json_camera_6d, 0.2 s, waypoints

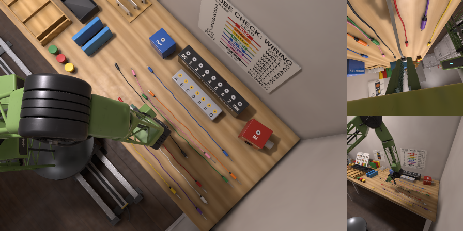R -186 -35 1125, -50 -42 76, -72 69 -10, 11. Camera 1188, -3 -17 -99
{"arm": {"position": [-0.186, -0.035, 1.125], "rotation": [0.482, 0.593, 0.645, -0.718, 0.689, -0.097], "gripper": 0.011}}

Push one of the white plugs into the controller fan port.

{"arm": {"position": [-0.129, -0.045, 1.078], "rotation": [0.601, 0.624, 0.499, -0.674, 0.732, -0.103], "gripper": 0.000}}
